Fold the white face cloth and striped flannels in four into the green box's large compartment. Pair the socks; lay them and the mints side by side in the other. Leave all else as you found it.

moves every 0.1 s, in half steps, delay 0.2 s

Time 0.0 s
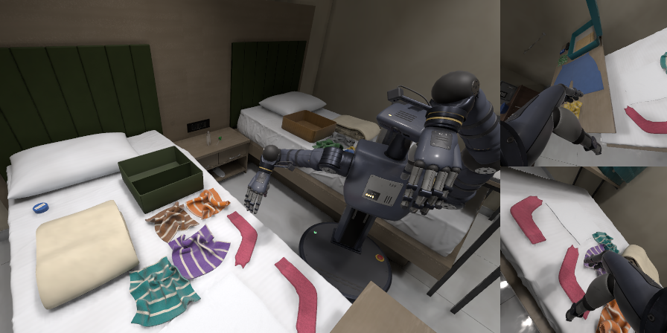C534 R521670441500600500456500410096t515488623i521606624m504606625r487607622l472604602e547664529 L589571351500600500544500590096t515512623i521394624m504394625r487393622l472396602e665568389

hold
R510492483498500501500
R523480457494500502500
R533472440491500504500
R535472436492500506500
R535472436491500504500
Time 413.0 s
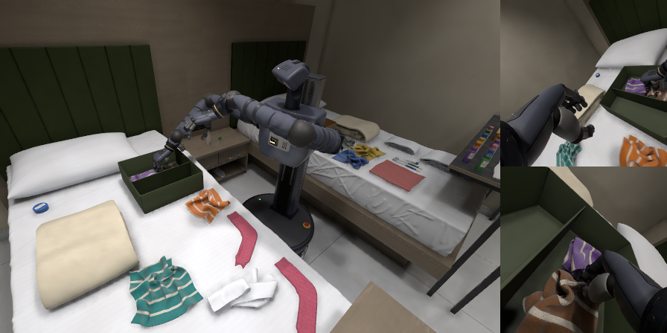C534 R385699528492599493424490436000t509534624i521548625m503550627r488548622l473549610e445618608 L450612476475597495595526517038t515480624i521427625m504427625r487426622l473424609e547579429

R501494502500502500500
R502488503500506500500
R504482502500510500500
R504480502500510500500e506498508
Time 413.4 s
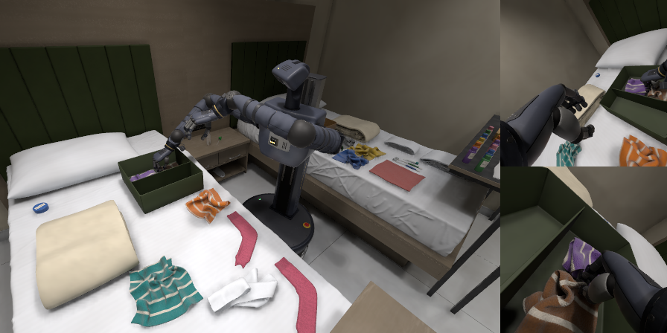C534 R385699528492599493423490437000t509534624i521548625m503550627r488548622l473549610e445619608 L449612476475597495595526517038t515480624i521427625m504427625r487426622l473424609e547579429

R505482504500510500500e505494507
R505484507500510500500
R502480503500510500500
R501480502500512500500
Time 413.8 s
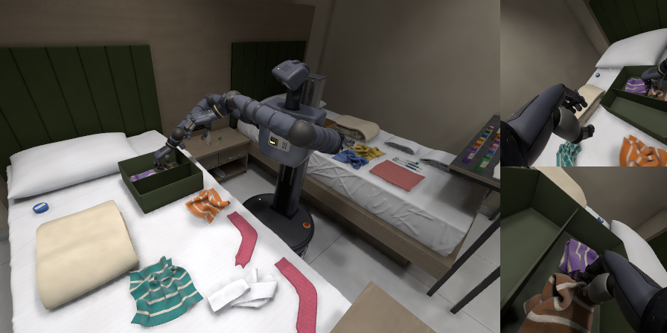C534 R386695529492599494419490442000t509534624i521548625m503550627r487548622l473549610e447618610 L449612476475597495595526517038t515480624i521427625m504427625r487426622l473424609e547580429

R503480500500514500500
R502480503501516502500
R502480503501516502500
R501480502500516500500
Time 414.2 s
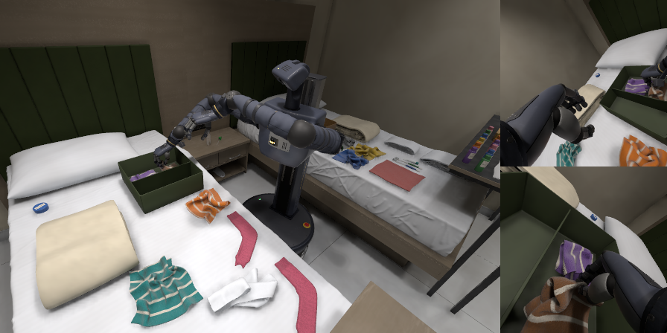C534 R386690529491599494414490451000t509534624i521548625m503550627r487548622l473549610e448619611 L449612476475597495595526517038t515480624i521427625m504427625r487426622l473424609e547579429

R500484500500512500500
R500492500
hold
hold
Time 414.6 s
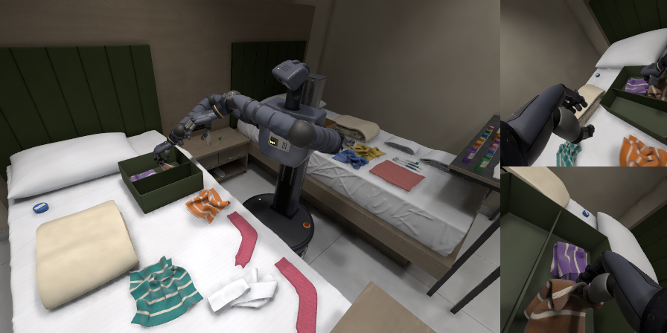C534 R386687530490599496409489459000t509534624i521547625m503550627r487548622l473549610e448619612 L450612476475597495595526517038t515480624i521427625m504427625r487426622l473424609e547579429

hold
hold
hold
R502500499
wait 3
R498506497503502500500
R493514493505504504500
R491518491507504507500
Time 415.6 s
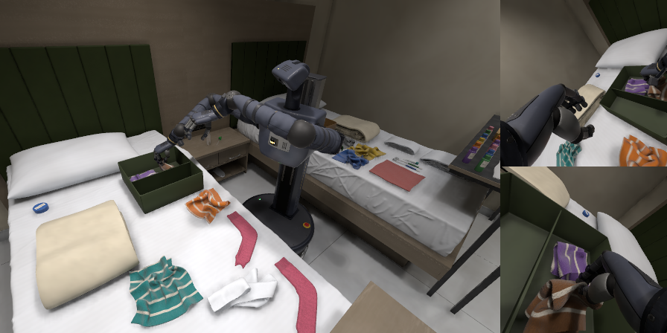C534 R387687530490599496409489459000t509534624i521547625m503550627r487548622l473549610e448619612 L449612476475597495595526517038t515480624i521427625m504427625r487426622l473424609e547579429

R490516490507504507500
R490516490507506507500
R491514491507504507500
R493516490505500507500
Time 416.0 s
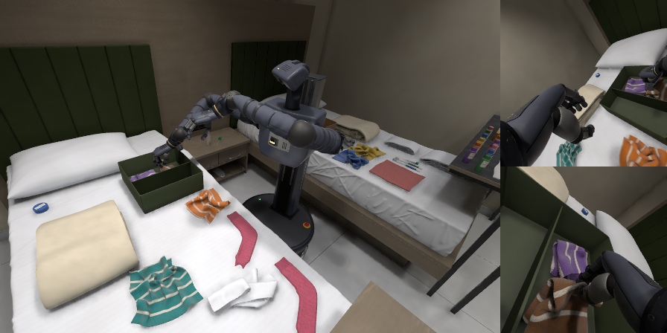C534 R385690528487599501409488461000t509534624i521547625m503550627r487548622l473549610e444617607 L449612476475597495595526517038t515480624i521427625m504427625r487426622l473424609e547579429

R493514493499498506500
R493514493497498507500
R493514493497498507500
R491514491497498507500
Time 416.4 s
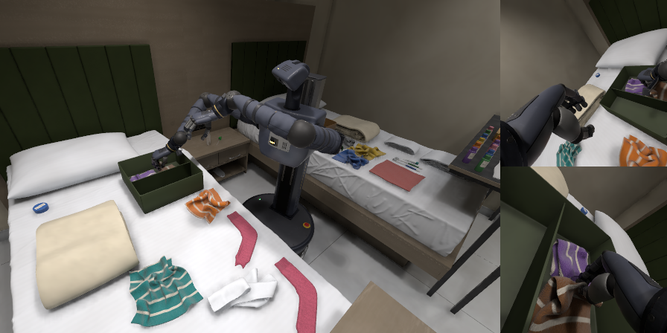C534 R383694526482598504409485462000t508534624i521547625m503551627r487548622l473549610e441616603 L449612476475597495595526517038t515480624i521427625m504427625r487426622l473424609e547579429

R493512493496498505500
R495508496
hold
hold
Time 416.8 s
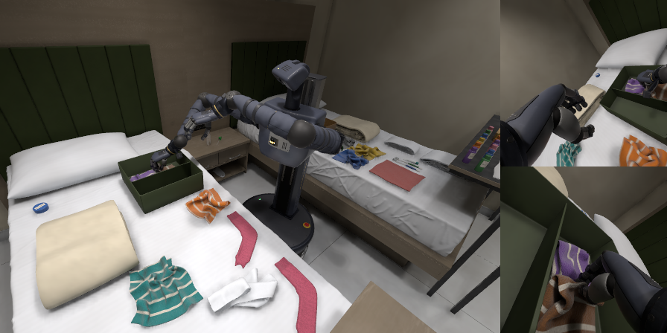C534 R381697524478597501410480461000t508534624i521547625m503551627r487548622l473549610e439616600 L449612476475597495595526517038t515480624i521427625m504427625r487426622l473424609e547579429

hold
hold
hold
R500498500
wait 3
R496498498498496504500t511538481i497482490m502487492r500501500l499502500
R494498495496494508500t509520492i499499499m501500496r500508500l498511501
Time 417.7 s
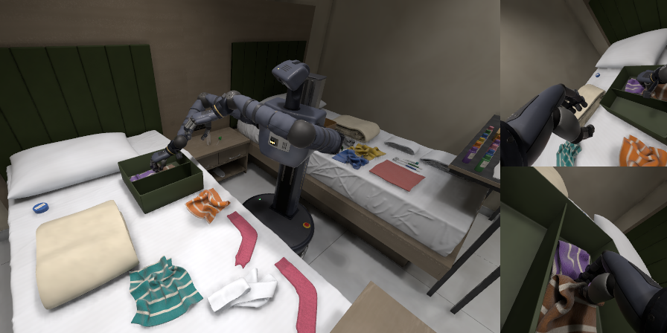C534 R380697524477597501410480461000t508534624i521547625m503551627r487548622l473549610e439616600 L450612476475597495595526517038t515480624i521427625m504427625r487426622l473424609e547580429

R493498493495496506500t506498499i500516501m499513499r499518500l498518501
R491498491495496506500t506489501i500520501m497517498r500520500l500518500
R491498494494494509500t506485502i499520500m499515498l501511499
R491498494493494507500t503487501i499513499r501507499l501506499
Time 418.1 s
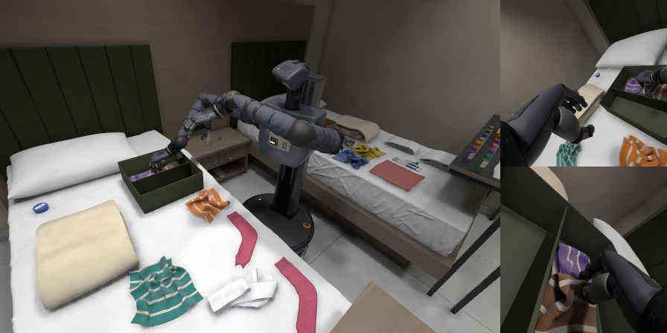C534 R379697523474597498412475458004t510536623i521553626m505557627r487556622l471559611e439616600 L450612476474597495595526517038t515480624i521427625m504427625r487426622l473424609e547580429

R491498494493496507500t500496500i500504499m500503500l501504499
R493496493493496507500i500499500
R497494495496494505500
R496490498497494502500l500501500
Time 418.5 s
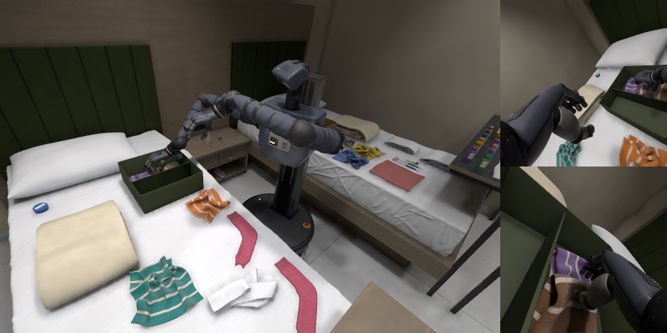C534 R377696522469595493415469457034t516522624i521572625m504571625r488570622l472570610e439616600 L450612476474597495595526517038t515480624i521427625m504427625r487426622l473424609e547579429

R496486498496494501500t500501500
R497486500496494501500
R499488498
R499488498498496501500
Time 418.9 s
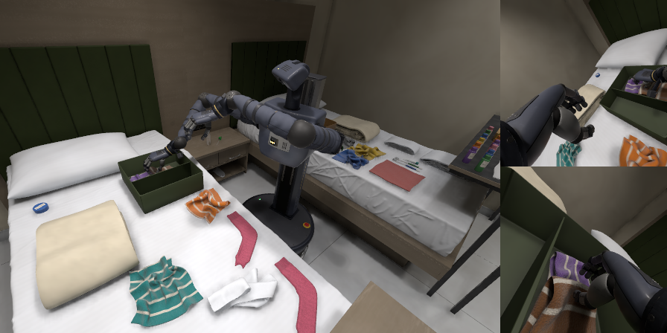C534 R376694521467594488418465454033t515523624i521570626m504571625r488571621l472573609e440616601 L450612476475597495595526517038t515480624i521427625m504427625r487426622l473424609e547579429

R498488497497494502500
R497486500496494501500
R497480500499494498500e505496511
R500476500502494496500e506496513
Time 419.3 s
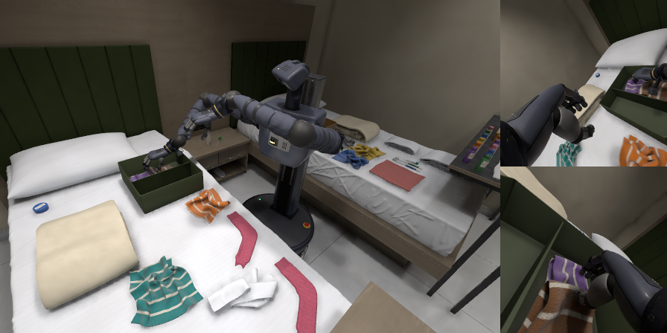C534 R375692520466593484421463452032t515523624i521570626m504571625r488571621l472573609e441616603 L450612476475597495595526517038t515480624i521427625m504427625r487426622l473424609e547580429

R502474499501494494500e506496513
R502472499499494496500e508498514
R500470500499494496500e506498513
R500472500501492494500e508496514
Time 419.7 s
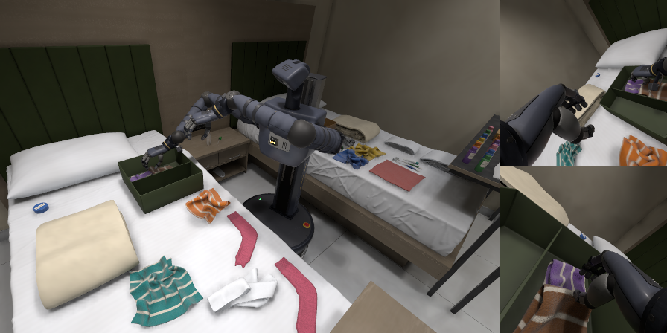C534 R375688520469594483422465449032t515523624i521570626m504571625r488571621l472573609e443616605 L450612476475597495595526517038t515480624i521427625m504427625r487426622l473424609e547579429

R502472499501492494500
R503470500501494494500
R511460502504496492500
R521452502507496490500
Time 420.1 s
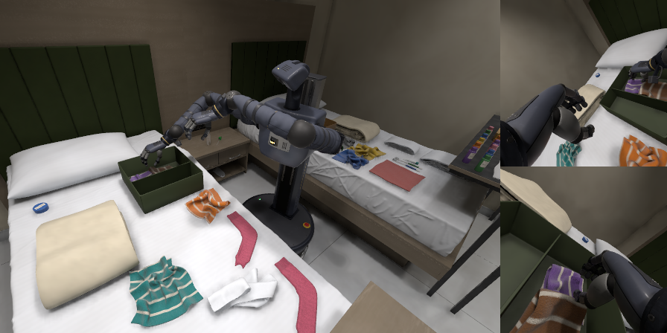C534 R375681520474595482424468444032t515523624i521570626m504571625r488571621l472573609e445615608 L449612476474597495595526517038t515480624i521427625m504427625r487426622l473424609e547580429

R528448502507496490500
R530448504509496489500
R528448505509496489500
R528448505509496489500
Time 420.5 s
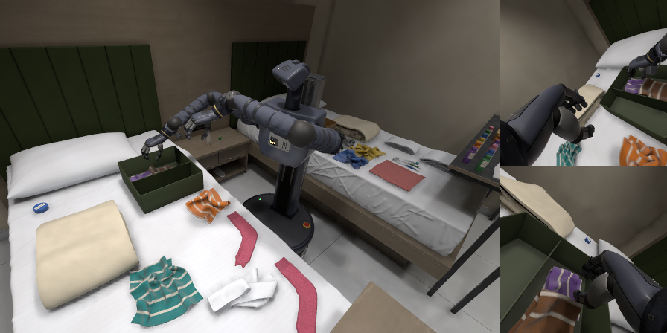C534 R380671521481597485423476440032t515523624i521570626m504571625r488571621l472573609e447614611 L450612476475597495595526517038t515480624i521427625m504427625r487426622l473424609e547579429

R527448503509496489500
R526450502507496490500
R516470501505498494500
R506490501
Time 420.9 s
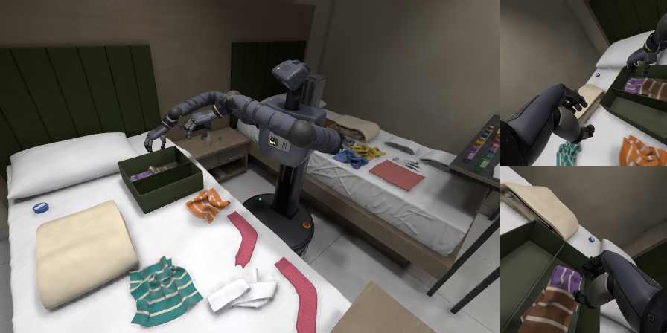C534 R386660522489599491424486437032t515523624i521570626m504571625r488571621l472573609e449613612 L450612476475597495595526517038t515480624i521427625m504427625r487426622l473424609e547580429

hold
hold
hold
R503498490500498500500 L508532487502488496500t500497500i500503500m500503500r500503500l500503500
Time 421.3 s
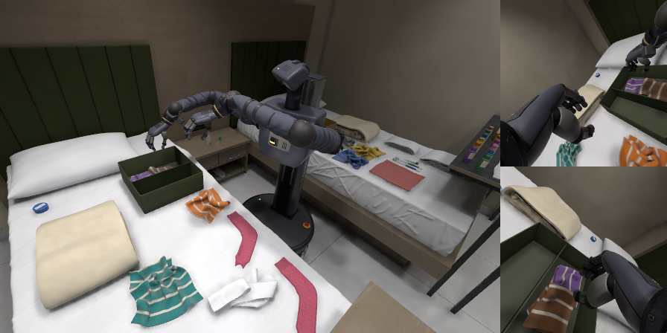C534 R388656522492599493424490436032t515523624i521570626m504571625r488571621l472573609e449613612 L449612476475597495595526517038t515480624i521427625m504427625r487426622l473424609e547580429

R506496481500496500500 L517566476503478493500t500491499i500505499m500502500
R508496477500494500500 L518582470503474493500t500498500i500503500m500502500
R511496478500494500500 L518580470503472493500t501490498i500506499m500502500e495520493
R511496478500494500500 L519580472504472492500t502479494i500512497m500506498e495520493
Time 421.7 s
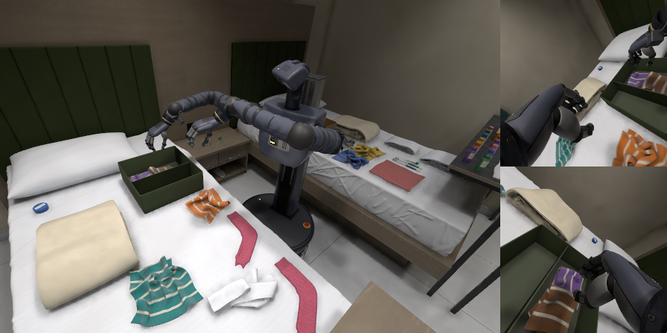C534 R389656519492599493425490434032t515523624i521570626m504571625r488571621l472573609e448613611 L452621472478597494594523527030t515475624i521430625m504429625r487429622l472427609e547582428

R509496479500494500500 L520580473503474493500t500503500i500499500m500500501
R508496477500494500500 L518580470503474493500t499510502m500499501
R508496477500492500500 L516580471504474492500
R508496477500492500500 L518578473504472492500e489532498
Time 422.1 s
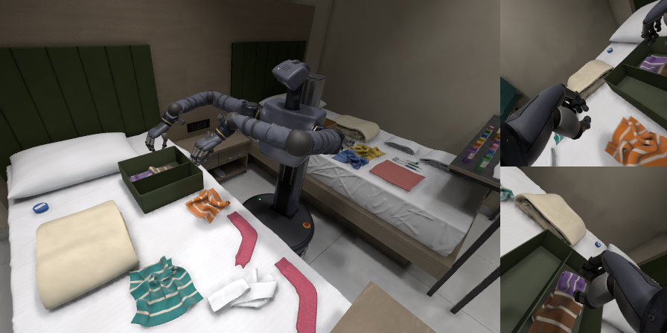C534 R391655515493599493428490431032t515523624i521570626m504571625r488571621l472573609e445613609 L456636467483598493588518544012t516462621i521438623m504433624r487429622l472427609e546587426

R509496479500494500500 L519578472503472493500e490530500
R509494479500494500500 L519580472503474493500e490532500
R510494476500494500500 L516578471503474493500
R512498475500494500500 L513566476502480496500
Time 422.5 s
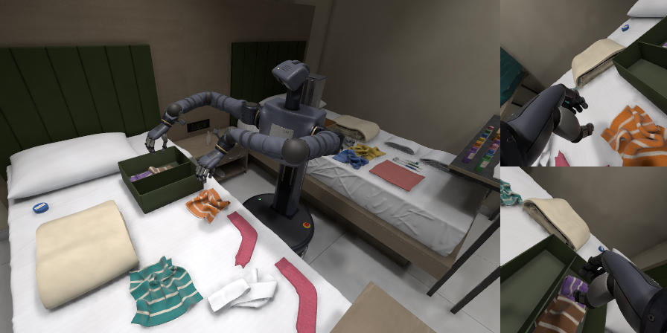C534 R393654510493600493432490427032t515523624i521570626m504571625r488571621l472573609e443613606 L460656460491599493576511564031t515477624i521430625m504430625r487429622l472427609e544594425

R513504474 L508556487503486498500
R515504472500496500500 L505550489502488499500e493542500
R515504472500494500500 L505550489500488497500e494554499
R514502471500494500500 L505552489502490496500e498556497
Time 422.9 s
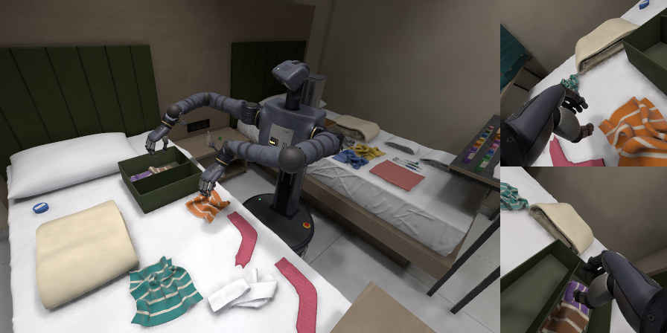C534 R395654505493600493435490425032t515523624i521570626m504571625r488571621l472573609e441613603 L463669456494600494568508573031t515477624i521430625m504430625r487429622l472427609e542603425

R514502471500494500500 L505550489503490498500e500552497
R515504472502494499500 L505550489502488499500e500558503
R513504474502494499500 L505552489502488499500e503554500
R514502471 L502550489502488499500e504550502
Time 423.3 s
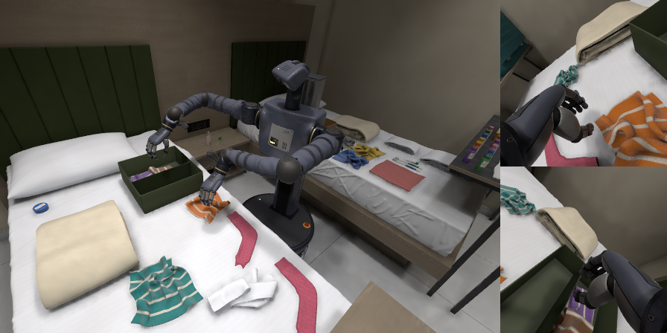C534 R399655498494600493439490422032t515523624i521570626m504571625r488571621l472573609e438613599 L464681453497600496561505579031t515477624i521430625m504430625r487429622l472427609e541614425

R515504472500496500500 L505554489502488499500e503560508
R514500471500494500500 L505550489502488499500e505548507
R513504474499494498500 L506548491502490499500e506548508
R508504484 L504530495
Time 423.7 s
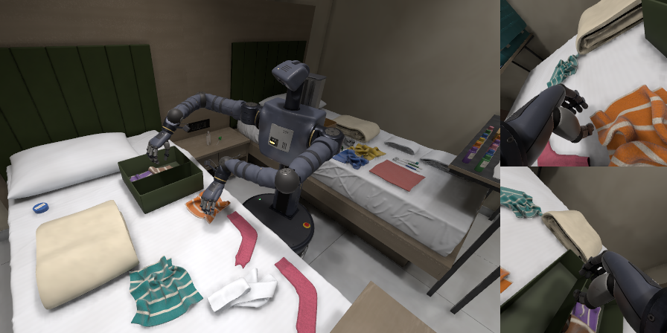C534 R401655493495600493441491420032t515523624i521570626m504571625r488571621l472573609e435613594 L464691451498600497554503584032t515477624i521430625m504430625r487429622l473427609e542626425

L500510497500498500500
hold
hold
L499510498500496500500
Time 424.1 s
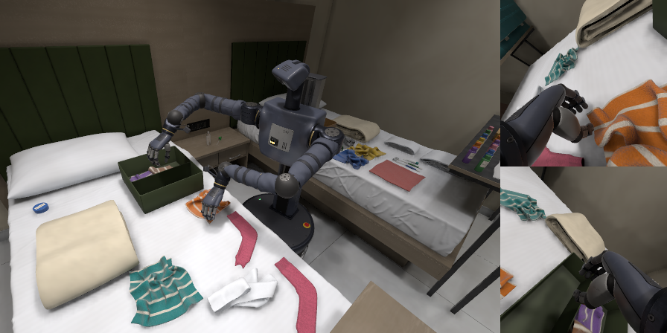C534 R403656489495600492443491418032t515523624i521570626m504571625r488571621l472573609e434613592 L465698450499600498550502587032t515477624i521430625m504430625r487429622l473427609e543633427

L497520500500490500500e496526512
L498524501500488500500e497536517
L498524501500488500500e499534516
L499520498e501528512
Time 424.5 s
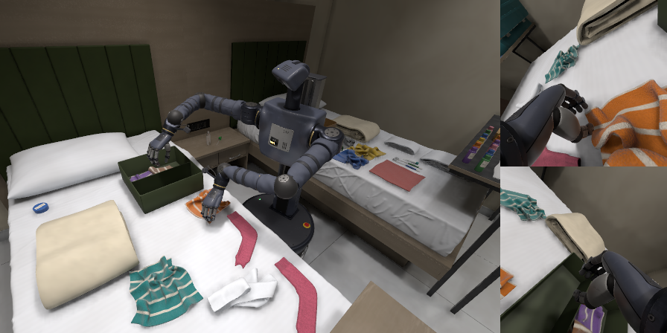C534 R403656489495600492443491418032t515523624i521570626m504571625r488571621l472573609e434613592 L465701450499600498546502589032t515477624i521430625m504430625r487429622l473427609e542635428

L500514500e505522507
L500508500e505516504
L502508499e506520505
L500508500e506522505
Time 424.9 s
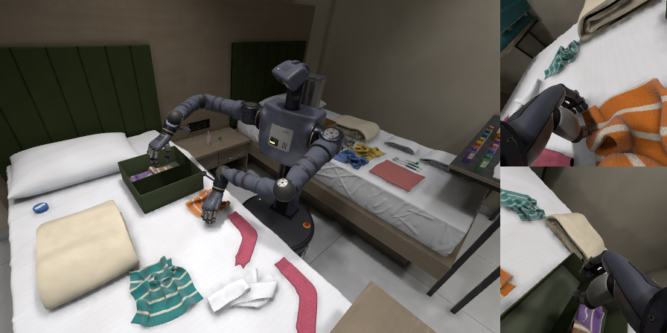C534 R403656489495600492443491418032t515523624i521570626m504571625r488571621l472573609e434613592 L464704450500600498542502591032t515477624i521430625m504430625r487429622l473427609e542641430

L500510500e506518505
Le504510502
hold
hold
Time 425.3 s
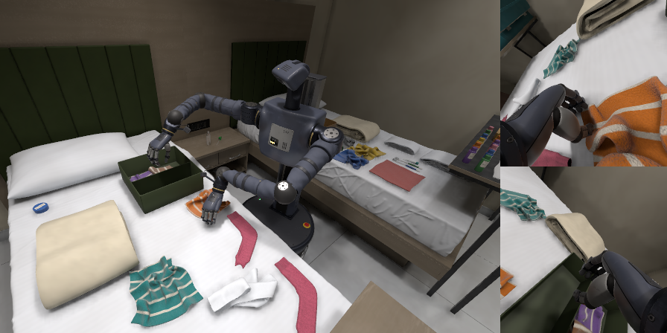C534 R403656489495600492443491418032t515523624i521570626m504571625r488571621l472573609e434613592 L464706450499600498542502591032t515477624i521430625m504430625r487429622l473427609e544645432

hold
Lt500495500i500504500m500505500r500505500l500505500
hold
Li500504500m500505500r500505500l500505500
Lt500496500i500504500m500506500r500505500l500505500
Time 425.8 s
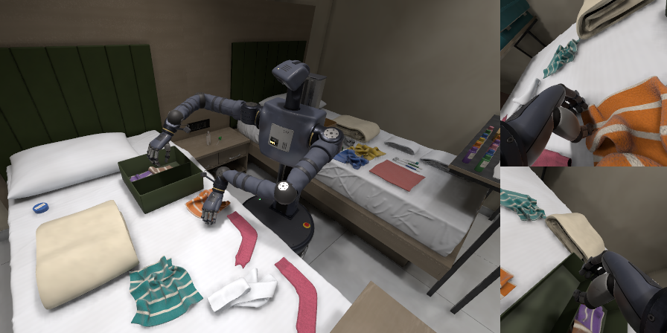C534 R403656489495600492443491418032t515523624i521570626m504571625r488571621l472573609e434613592 L464706450499600498542502591031t515477624i521431625m504431625r487430622l472428609e544646432

L502504499t500495500i500504500r500505500l500505500
Li500504500m500506500r500505500l500505500
Lt500494500i500504500m500506500r500505500l500505500
Lt500494500i500504501m500506500r500505500l500505500
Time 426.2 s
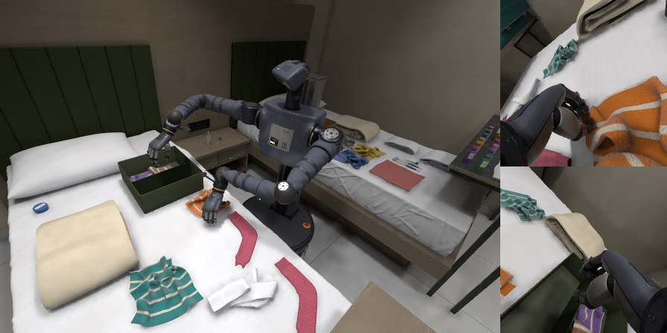C534 R403656489495600492443491418032t515523624i521570626m504571625r488571621l472573609e434613592 L464706450499600498542502591022t515474625i521436625m504438626r487437622l472435609e544646432

Lt500493499i500504500m500506499r500505500l500505500
Lt501498499i500506500m500506499r500505500l500505500
Li500507499m500506499r500505500l500505500
Li500506500m500505500r500505500l500505500
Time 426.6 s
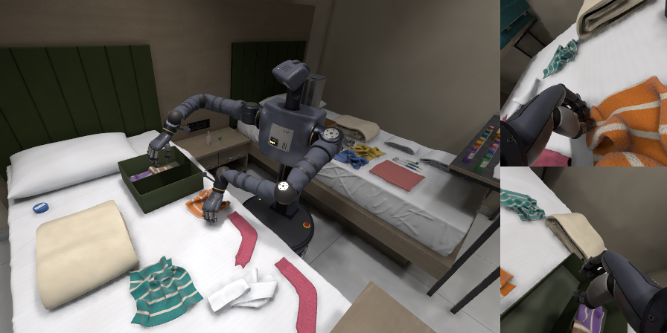C534 R403656489495600492443491418032t515523624i521570626m504571625r488571621l472573609e434613592 L464706450499600498542502591012t514470625i521442626m504446625r487444622l472442609e544646432

Li500506499m500505500r500506500l500505500
Li500506499r500505500l501505500
Li500506499
Lt502483496i499507497m501504498
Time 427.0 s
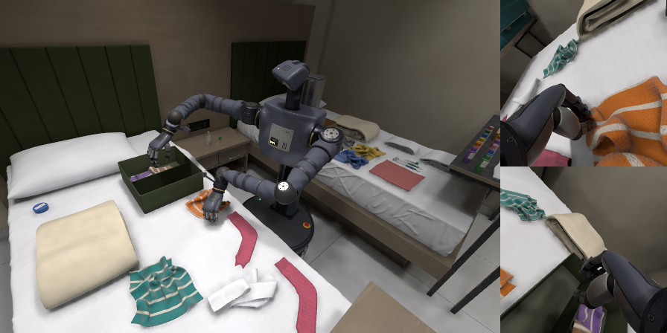C534 R403656489495600492443491418032t515523624i521570626m504571625r488571621l472573609e434613592 L464706450499600498542502591006t515471624i521449625m504452625r487450622l472448609e544646431

Lt504468488i498515493m501508496l500501500
Lt506457479i498519489m502512493
Lt506457478i498520489
hold
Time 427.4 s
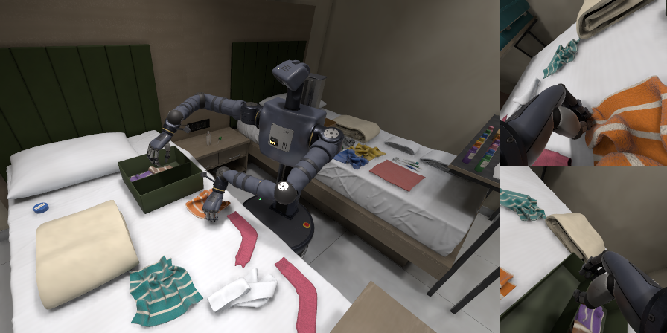C534 R403656489495600492443491418032t515523624i521570626m504571625r488571621l472573609e434613592 L464706450499600498542502591000t515469624i522454624m503454625r487453622l473451609e544646431

Li497522488
Li497523488
Lt505459479
hold
Lt505458478i496523487
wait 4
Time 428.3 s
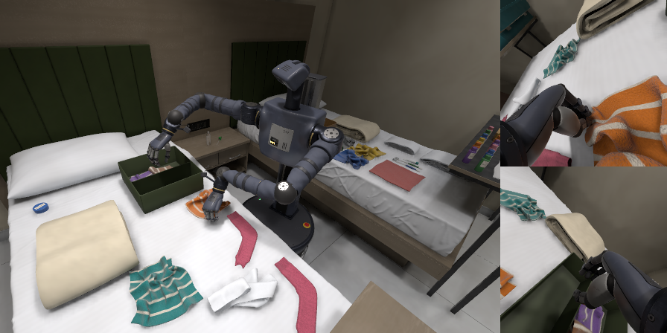C534 R403656489495600492443491418032t515523624i521570626m504571625r488571621l472573609e434613592 L464706450499600498542502591000t516465624i522451625m503454625r487453622l472451609e544646432

hold
R499500498 L497496495
L494488492e503506500
R499500498 L493482490498502501500e506510501
L494482492e504504499
L494480492e500496497
